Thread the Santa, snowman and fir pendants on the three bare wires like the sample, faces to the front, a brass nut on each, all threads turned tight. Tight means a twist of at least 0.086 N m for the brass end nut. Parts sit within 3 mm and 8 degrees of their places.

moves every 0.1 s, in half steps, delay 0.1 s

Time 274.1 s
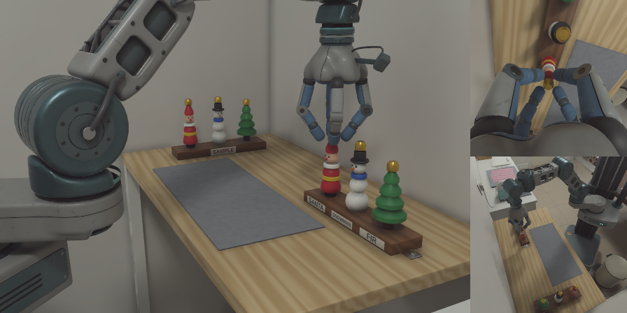C517 R545553463500600500401500512027t500477657i523500658m500523658r477500658e487483421

R500500500500476500500
hold
Rt500505500i494500500m500495500r505500500
hold
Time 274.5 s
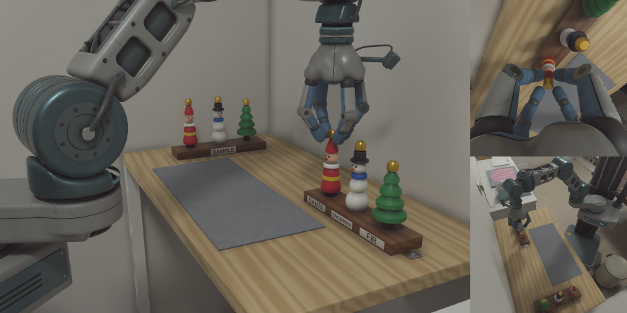C517 R545553463500600500404500473027t500477657i523500658m500523658r477500658e487484421

Rt500505500i494500500m500495500r506500500
Rt500505500i494500500m500495500r506500500
R500500500t500500499i498500500m500495500r506500500
Ri499500499m500494500r501500500
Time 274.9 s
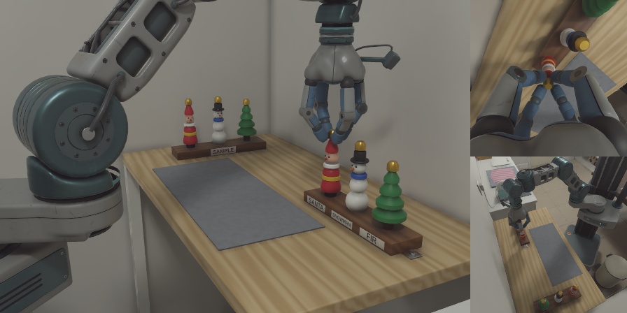C517 R545553463500600500404500474017t500482658i518500658m500518658r482500658e487484421

Rt500504498i494500497m500496498r505500497
Rt500508498i489500495m500493496r509500495
Rt500511496i485500493m500489493r514500493
Ri485500493m500488493r514500493
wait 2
R500500500500544500500
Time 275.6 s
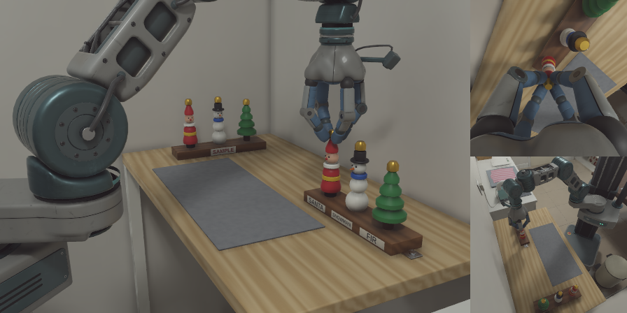C517 R545553463500600500403500474014t500483657i517500658m500516657r484500658e487484421

R500500500500588500500
R500500500500608500500
R500500500500610500500
R500500500500610500500e499498502
